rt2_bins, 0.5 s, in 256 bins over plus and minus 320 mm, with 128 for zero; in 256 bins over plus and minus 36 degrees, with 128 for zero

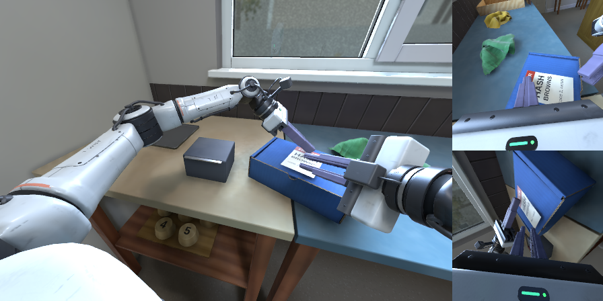R 494 55 131, 60 68 -41, -61 6 -79, 14. L 623 69 99, 22 -76 -61, -96 -28 0, 0. Base. Head 34 33. Camera 143 51 351, 69 48 -54, 57 -82 0

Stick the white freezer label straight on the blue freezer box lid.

0 112 101 144 128 128 128 226 124 128 134 128 128 128 254 128 128 128 128 128
